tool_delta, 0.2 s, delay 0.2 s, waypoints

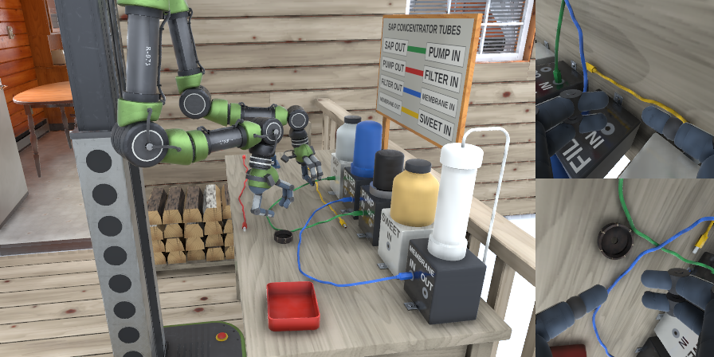R 23 517 1068, 39 92 9, 74 -37 56, 30, tips 0 -24 129, 12 23 130, -12 23 131. L 154 538 1329, 33 76 -57, -18 64 75, 31, tips 0 25 130, 12 -23 131, -12 -23 130. Base. Camera 621, -1 36 93, 100 2 0

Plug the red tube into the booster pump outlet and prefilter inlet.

R529493503502495509501t500499499i500499500m500500500 L537572432489484487499t500500500i500500500m500500500 B501500500
